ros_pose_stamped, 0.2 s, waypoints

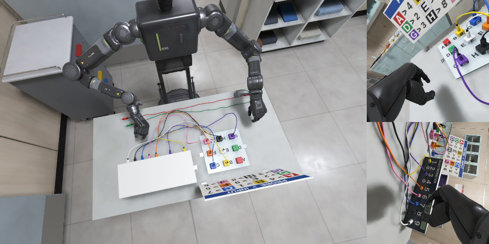R 459 -283 112, 70 -46 -55, 55 84 0, 13, tips 16 27 124, 15 66 126, 6 43 74, -10 40 65, -21 40 59. L 475 375 104, 4 7 -100, -99 -10 -4, 13, tips 16 -27 124, 15 -67 126, 6 -44 72, -10 -40 66, -21 -39 60. Base. Camera 770 -48 1003, -36 3 -93, 19 98 -5
right_pose: {position: {x: 0.4586, y: -0.2834, z: 0.1118}, orientation: {x: 0.252, y: 0.843, z: -0.136, w: 0.456}}
right_gripper: {position: 0.0126}
right_thumb: {thumb_x: 0.0156, thumb_y: 0.0271, thumb_z: 0.1244}
right_index: {index_x: 0.0154, index_y: 0.0662, index_z: 0.1256}
right_middle: {middle_x: 0.0065, middle_y: 0.0431, middle_z: 0.0737}
right_ring: {ring_x: -0.0097, ring_y: 0.0395, ring_z: 0.0647}
right_little: {little_x: -0.0210, little_y: 0.0396, little_z: 0.0587}
left_pose: {position: {x: 0.4747, y: 0.3747, z: 0.1036}, orientation: {x: -0.743, y: 0.668, z: 0.009, w: 0.037}}
left_gripper: {position: 0.0131}
left_thumb: {thumb_x: 0.0155, thumb_y: -0.0272, thumb_z: 0.1243}
left_index: {index_x: 0.0153, index_y: -0.0668, index_z: 0.1257}
left_middle: {middle_x: 0.0062, middle_y: -0.0437, middle_z: 0.0725}
left_ring: {ring_x: -0.0100, ring_y: -0.0402, ring_z: 0.0660}
left_little: {little_x: -0.0210, little_y: -0.0389, little_z: 0.0596}
base: {forward: 0.0000, left: 0.0000, turn_left: 0.000}

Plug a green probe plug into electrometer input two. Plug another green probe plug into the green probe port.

right_pose: {position: {x: 0.4355, y: -0.2961, z: 0.1151}, orientation: {x: 0.315, y: 0.821, z: -0.173, w: 0.444}}
right_gripper: {position: 0.0127}
right_thumb: {thumb_x: 0.0163, thumb_y: 0.0266, thumb_z: 0.1245}
right_index: {index_x: 0.0158, index_y: 0.0657, index_z: 0.1256}
right_middle: {middle_x: 0.0064, middle_y: 0.0432, middle_z: 0.0740}
right_ring: {ring_x: -0.0097, ring_y: 0.0402, ring_z: 0.0654}
right_little: {little_x: -0.0210, little_y: 0.0396, little_z: 0.0593}
left_pose: {position: {x: 0.4527, y: 0.3920, z: 0.1066}, orientation: {x: -0.732, y: 0.672, z: 0.068, w: 0.089}}
left_gripper: {position: 0.0128}
left_thumb: {thumb_x: 0.0155, thumb_y: -0.0278, thumb_z: 0.1241}
left_index: {index_x: 0.0151, index_y: -0.0666, index_z: 0.1257}
left_middle: {middle_x: 0.0062, middle_y: -0.0438, middle_z: 0.0734}
left_ring: {ring_x: -0.0101, ring_y: -0.0401, ring_z: 0.0654}
left_little: {little_x: -0.0211, little_y: -0.0394, little_z: 0.0593}
